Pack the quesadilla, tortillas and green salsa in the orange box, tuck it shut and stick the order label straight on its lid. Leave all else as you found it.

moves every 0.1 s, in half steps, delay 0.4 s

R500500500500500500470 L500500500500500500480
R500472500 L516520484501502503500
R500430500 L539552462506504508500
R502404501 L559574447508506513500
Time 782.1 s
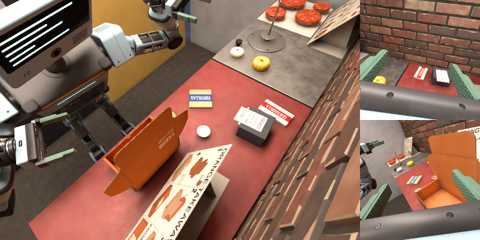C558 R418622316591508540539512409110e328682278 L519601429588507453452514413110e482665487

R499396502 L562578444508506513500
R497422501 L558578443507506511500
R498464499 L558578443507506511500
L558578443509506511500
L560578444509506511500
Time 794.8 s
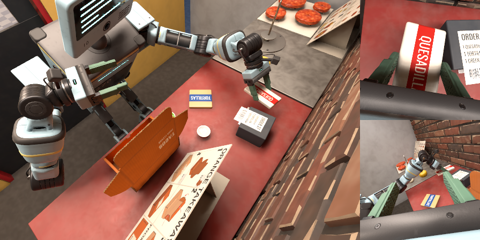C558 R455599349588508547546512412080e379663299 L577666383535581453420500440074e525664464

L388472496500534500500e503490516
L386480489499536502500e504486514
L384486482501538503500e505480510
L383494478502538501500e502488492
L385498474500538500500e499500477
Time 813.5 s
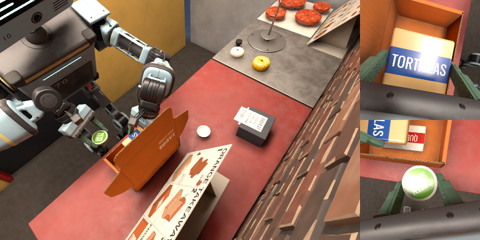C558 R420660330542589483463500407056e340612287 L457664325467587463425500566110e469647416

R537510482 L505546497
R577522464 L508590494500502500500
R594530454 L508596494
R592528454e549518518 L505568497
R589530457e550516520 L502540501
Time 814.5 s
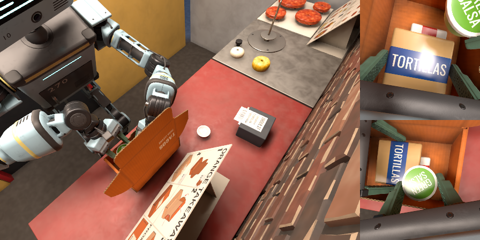C558 R447670317541590484463500407056e355619292 L458684325467587463425500566110e468656419

R501514503
R497514501
hold
hold
L498498499500500500510
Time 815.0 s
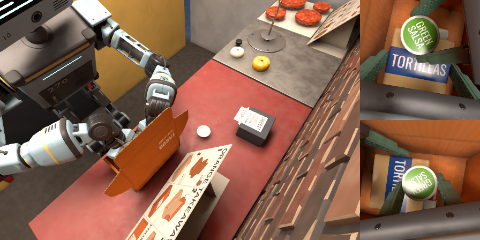C558 R455680316543589483463500407056e361626295 L458685325467587463425500566110e467657419

hold
L505476506
L510436514
L516406524499504502460
L516402536497510503460
R498514499501500503516 L509408543493516508460e519474519
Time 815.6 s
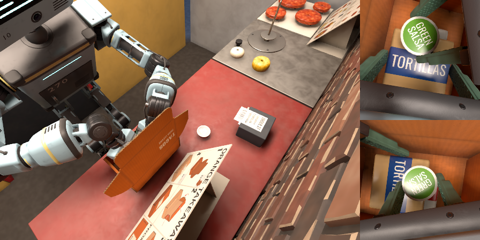C558 R455680316543589483463500407056e361626295 L458683325467587463425500566110e468656419

L505408550490520512460e519478521
R493486502 L513414552494516511460e517474520
R482442509 L534418551499504508468e523452526
R470410495498494499463e469448486 L552426548505494506500e526436531
R456412467498484499500 L566430544508486502500e524424537
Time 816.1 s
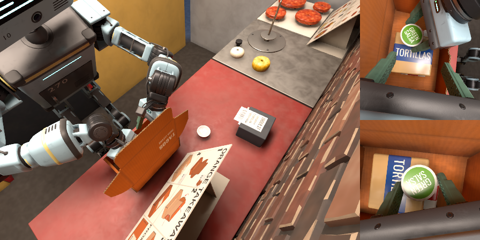C558 R454681316542589484463501407072e361627294 L461658335459583463432500574067e473647423

R452430441500474500500 L574436538510480501500e518420529
R451448422500466500500 L581442536513478500500e510422522
R456454413501464498500 L590456528511482497500
R456456413501464498500 L597474518506488494500
R458460415501464498500 L594502501501496490500
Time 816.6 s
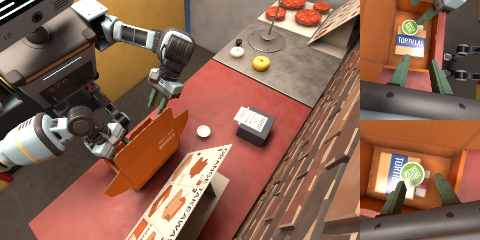C558 R446663310544589488474500404038e350617290 L476638347458583463428494569035e479630431

R462462421501464498500 L584532481495508488500
R468464429500466500500 L563542472491512489500
R474466435500464500500 L531528481494508492500
R482466444499462497500
R489468455499462497500
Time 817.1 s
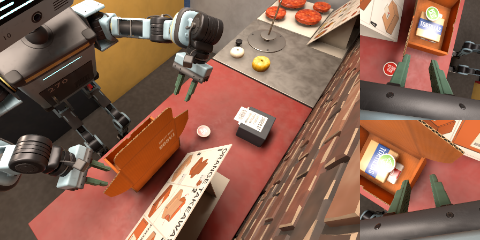C558 R434651288547588504507501400035e333618284 L500634349465586464423496564035e476617426

R498472466501462498500 L500502500
R508478473500462500500
R516480482498462499500
R523482493499462497500
R529486501499464497500
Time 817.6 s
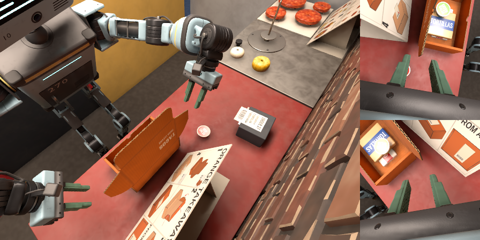C558 R429643274544587521540501409035e335617285 L504638347467587463425500566035e474616423

R535490509501466498500
R534492513500470500500
R520496509498482499500
R508498502498494499500
hold
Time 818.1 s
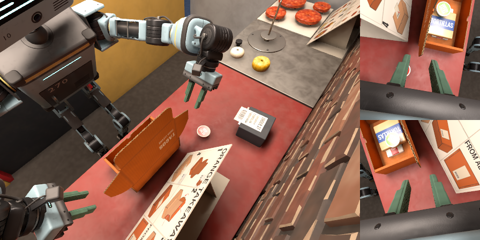C558 R436638272536586535569501428035e354613292 L504638347467587463425500566035e474616423

hold
R508528513 L490530491
R517556526 L479556479
R521564528 L478564476
R519548521 L482548477
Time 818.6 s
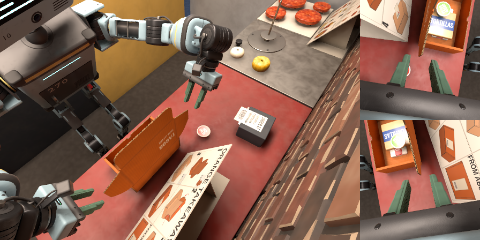C558 R439637273533587537575500434035e361611297 L504638347467587463425500566035e474616423

R512530514 L487532488
R506516508500498500500 L492516493
L499506497
hold
hold
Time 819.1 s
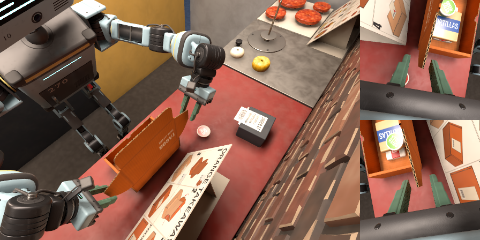C558 R443650279533587537575500433035e358619294 L499651342467587463425500566035e476626424

R500500500500500500465 L500500500499500502465
hold
L500500500
hold
hold
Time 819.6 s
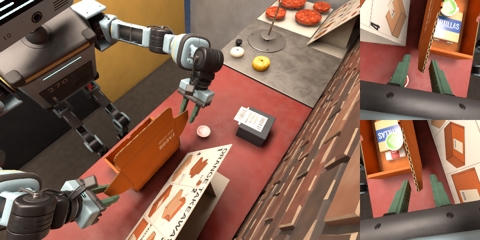C558 R443651280533587537575500434034e359620294 L499652342467586462425500566035e476626424

hold
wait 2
R496500507500516500500 L492498504503482499500
R489500513500532500500 L486498510503466499500
R486498517498538499500e433502468 L479500512503460499500
R488498517500538500500e440496477 L480500510502462501500
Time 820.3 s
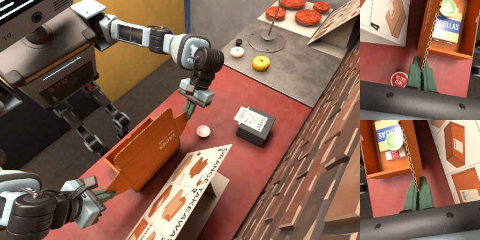C558 R443651280533587538575500434002e359620294 L499652342466586462425500566002e476626424

R491498516500538500500 L481500507502462501500
R493500517500538500500 L482500505502462501500
R492500518500538500500 L480502504502462501500
R494498519500538500500 L480502504502462501500
R494498519500538500500 L480502502504462501500
